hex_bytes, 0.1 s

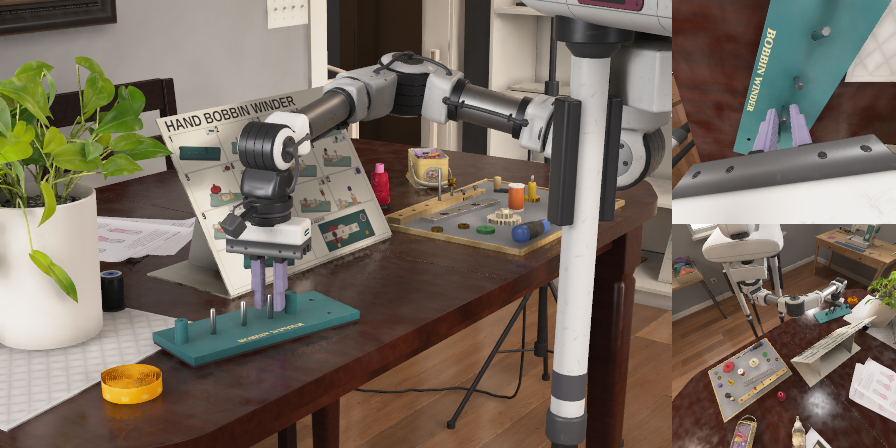R -100 538 1500, -1 100 1, -96 -1 30, 18. Base. Camera 583, 0 27 96, 100 1 0

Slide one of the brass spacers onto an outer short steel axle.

7E77F276180180080ED69800800800
